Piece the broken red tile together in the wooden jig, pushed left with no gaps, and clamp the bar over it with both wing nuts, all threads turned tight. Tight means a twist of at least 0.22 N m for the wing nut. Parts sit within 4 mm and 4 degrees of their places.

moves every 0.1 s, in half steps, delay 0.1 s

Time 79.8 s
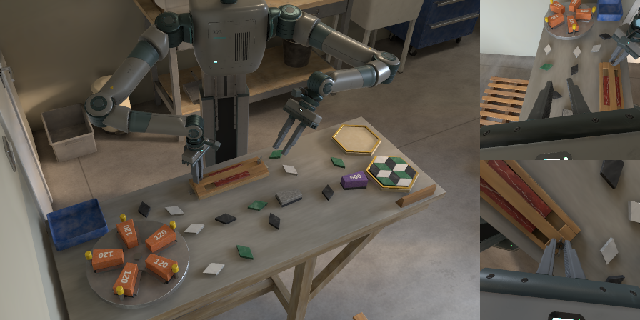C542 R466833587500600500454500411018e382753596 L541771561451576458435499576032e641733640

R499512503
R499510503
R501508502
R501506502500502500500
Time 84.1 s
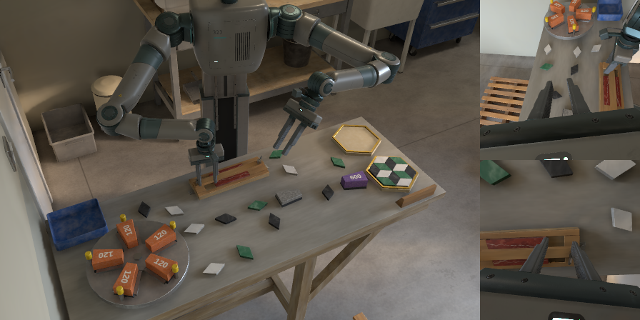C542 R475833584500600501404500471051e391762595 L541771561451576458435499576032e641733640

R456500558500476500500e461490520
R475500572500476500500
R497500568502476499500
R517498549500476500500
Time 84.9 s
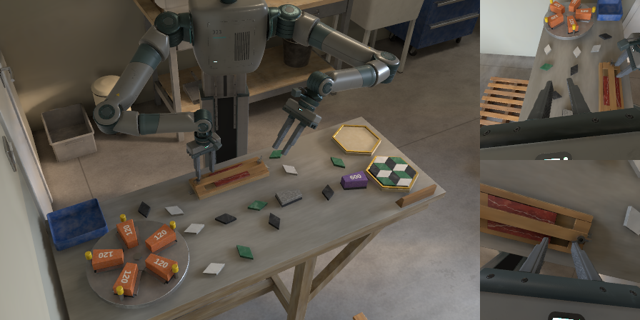C542 R473834596499600500418499443052e388761596 L541771562451576458435499576032e641733640

R520498453499474498500
R495498459499474498500
R472498468499474498500
R454498488500476500500
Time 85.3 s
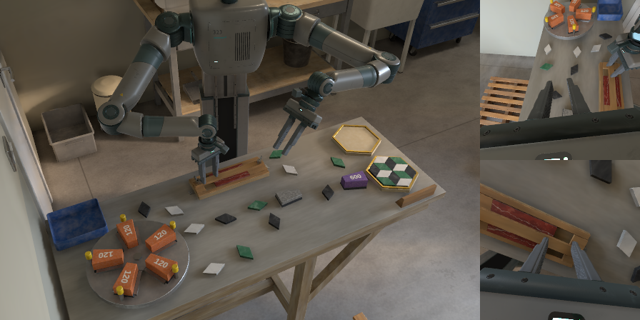C542 R476834589500600501427500431051e392760593 L541771561451576458435499576032e641733640

R441498513498476501500
R441500536498474501500
R450500552500474500500
R469500557501476502500e475492512
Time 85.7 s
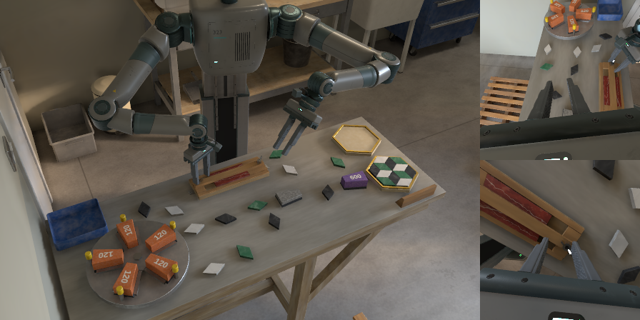C542 R468834590500600500439500421052e384757596 L541771561451576458435499576032e641733640

R494498556501476502500
R525498546502474499500
R544498524502474499500
R551500499502474499500
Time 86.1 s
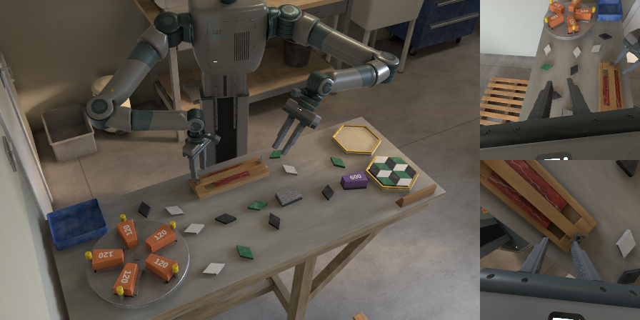C542 R466834598500600499451499413052e382756598 L540771561451576458435499576032e641733640

R557500480500474500500
R536500466500476500500
R512498459500476500500
R483498462499476498500
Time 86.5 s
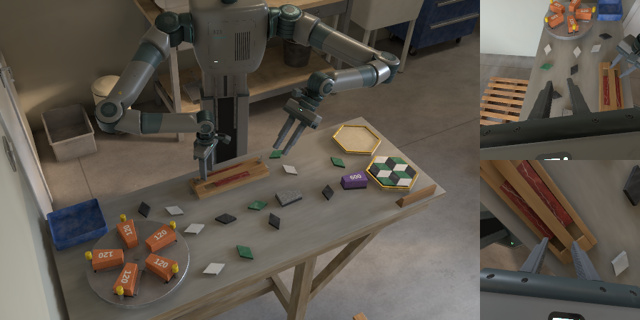C542 R474834596499600500464500407052e390757593 L541771562451576458435499576032e641733640

R459498473499474498500
R442498489499474498500
R429498504498474501500
R432500525498476501500
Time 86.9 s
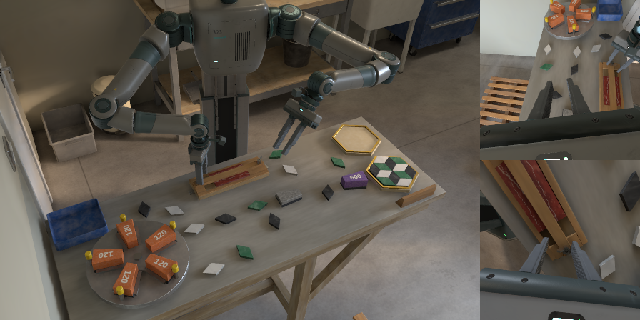C542 R468834590501600500481501402052e385753594 L541771562451576458435499576032e641733640

R451500539498476501500
R480500547500476500500e484492508
R506498549503474501500
R530498538503474501500
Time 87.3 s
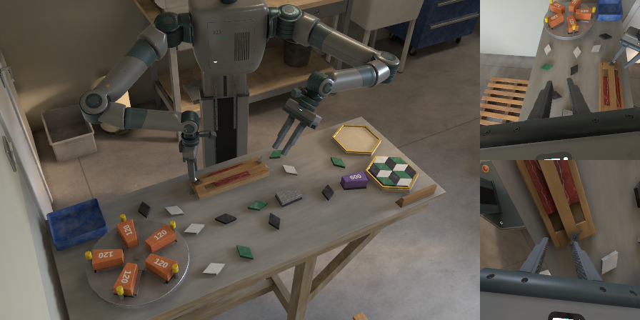C542 R461834595501600499495499400053e377751599 L541771561451576458435499576032e641733640

R554498524503474501500
R562498505502474499500
R547500484500474500500
R524500469499474498500
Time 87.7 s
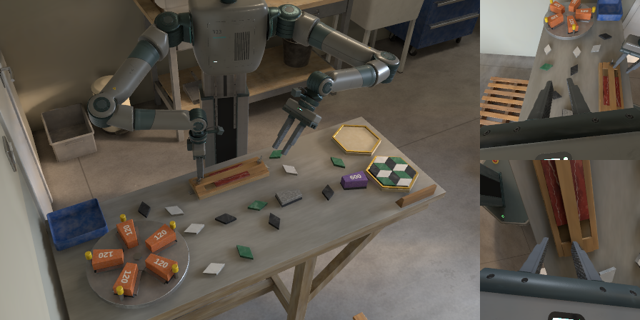C542 R468834599499600500511500401052e384752595 L541771562451576458435499576032e641733640

R504500460499474498500
R476498460499476498500
R449498462500476500500
R453502469500480500500
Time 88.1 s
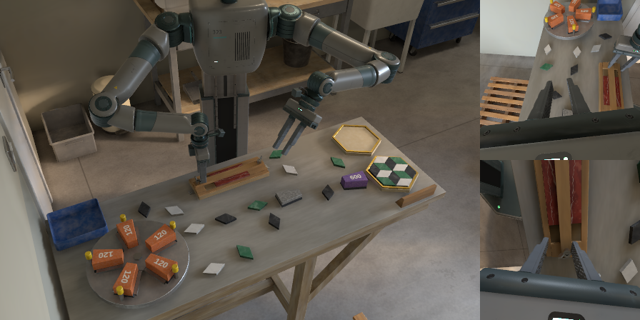C542 R468834592500600500526500403052e386750593 L541771562451576458435499576032e641733640

R482510471
R507510480
R515506490
hold
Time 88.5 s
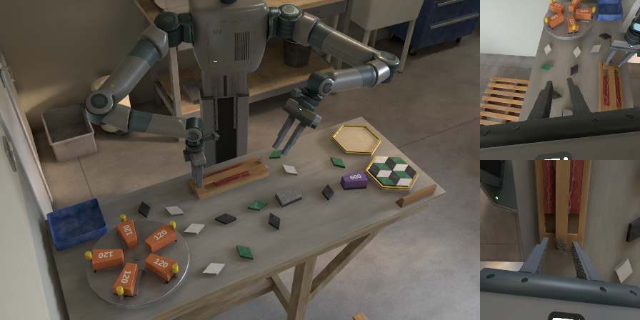C542 R465836587500600501533501406052e383748594 L541771561451576458435499576032e641733640

hold
hold
R499498503497500499460
R499500503500500500460
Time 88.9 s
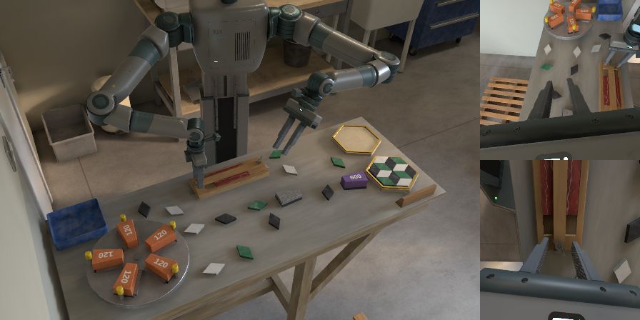C542 R466836587500600500533500405047e384749594 L541771562451576458435499576032e641733640

R499500503500500500477
hold
hold
hold
R500498500500528500500
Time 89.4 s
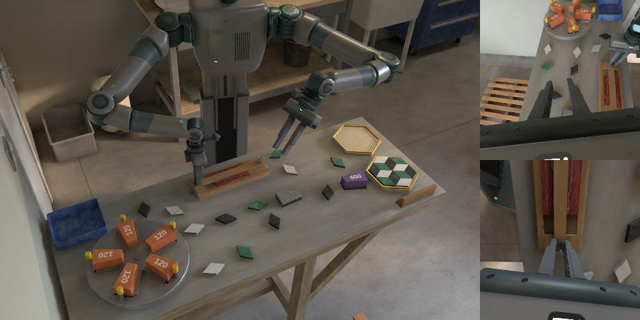C542 R466836587500600500533500405017e383749594 L541771561451576458435499576032e641733640

R500498500500558500500e503512503
R500498500500586500500
R501498502500602500500
R501498502500608500500
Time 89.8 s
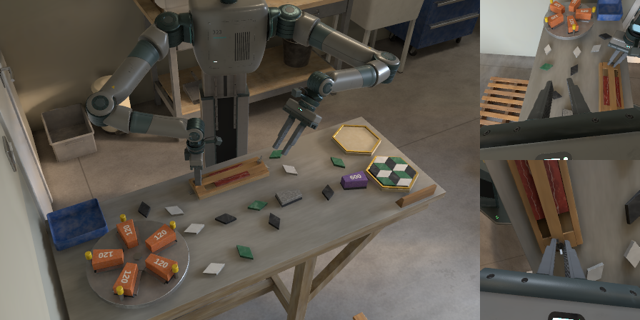C542 R466836587500600500505500400017e383751595 L541771562451576458435499576032e641733640

R499498503500606500500e500524511
R499498503500596500500
R500498504500586500500
R500498504500578500500
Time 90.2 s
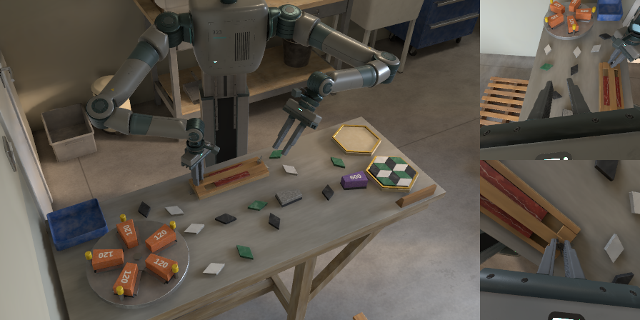C542 R466836587500600500440500420017e382755597 L541771561451576458435499576032e641733640

R500498504500574500500
R501498504500570500500
R502498506500570500500
R502498506500570500500e504514505
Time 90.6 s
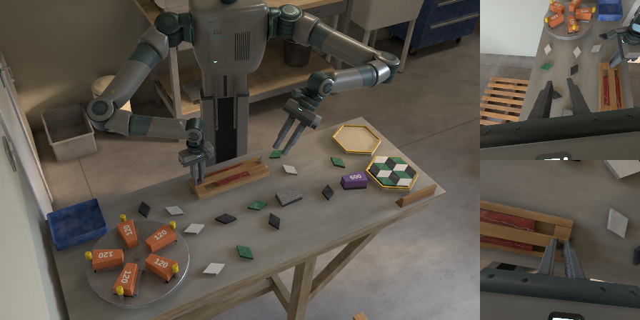C542 R466836586500600500411500454017e382759599 L541771561451576458435499576032e641733640

R502498506500568500500
R501498502500482500500
hold
hold
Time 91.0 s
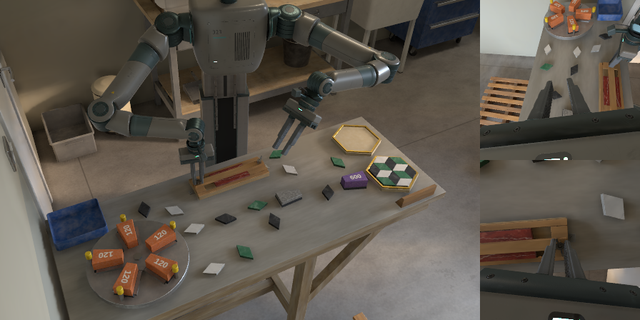C542 R466836586500600500405499469017e382760599 L541771561451576458435499576032e641733640

hold
hold
R501498502500496500515
hold
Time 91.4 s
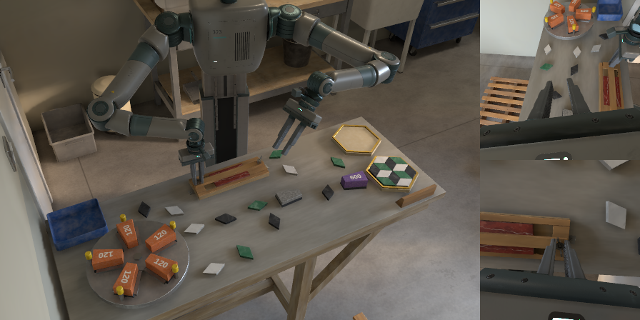C542 R466836587500600500408500462017e382759599 L541771562451576458435499576032e641733640

hold
hold
R499492503
R499482503
R497460503
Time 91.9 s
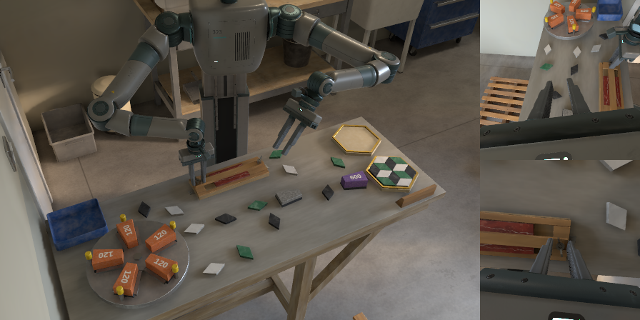C542 R466836587500600500408500460032e382759599 L541771562451576458435499576032e641733640

R494432502
R481406505
R460392514
R440394517
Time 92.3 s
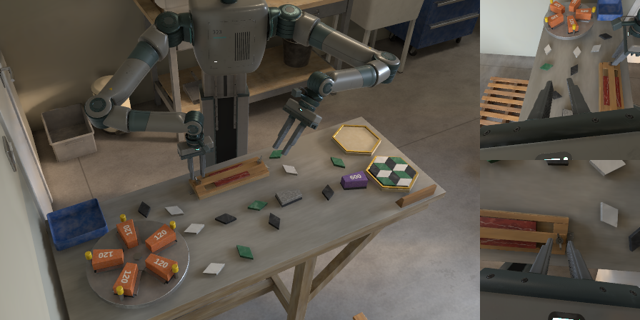C542 R465826587500600500408500460032e381755598 L541771561451576458435499576032e641733640

R425410523
R427432522
R443454518
R464472512
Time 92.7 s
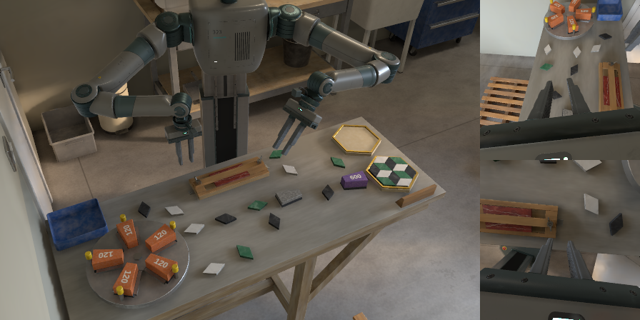C542 R455811589500600499408500460032e369744602 L541771562451576458435499576032e641733640

hold
hold
hold
R499498503
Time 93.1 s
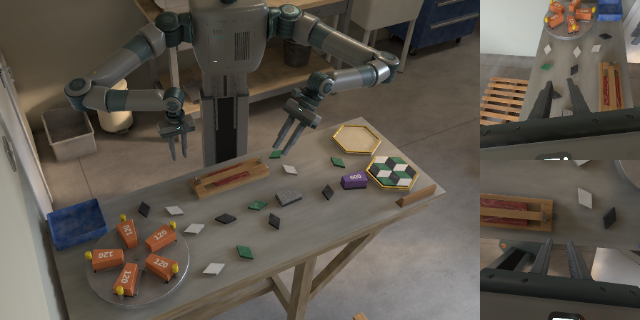C542 R449806591500600500408500460032e365742605 L541771561451576458435499576032e641733640

hold
hold
hold
hold
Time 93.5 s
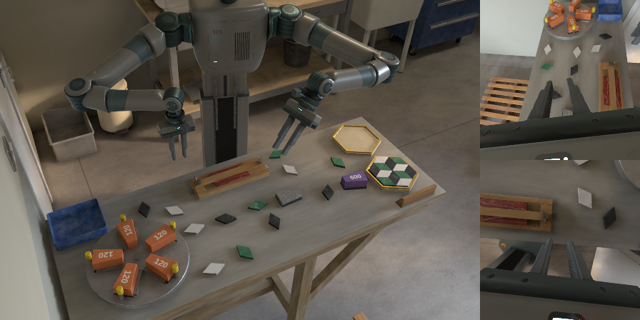C542 R449806591500600500408500460032e365742605 L541771562451576458435499576032e641733640

hold
hold
hold
hold
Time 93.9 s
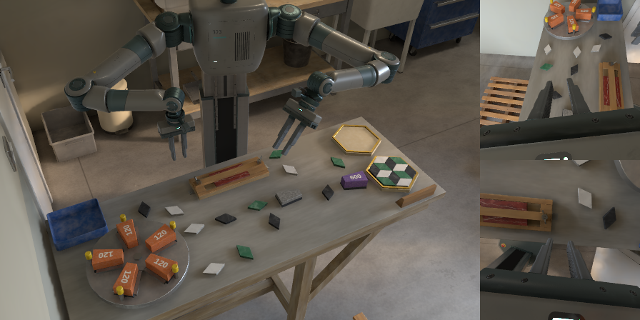C542 R449806591500600500408500460032e365742605 L541771561451576458435499576032e641733640

hold
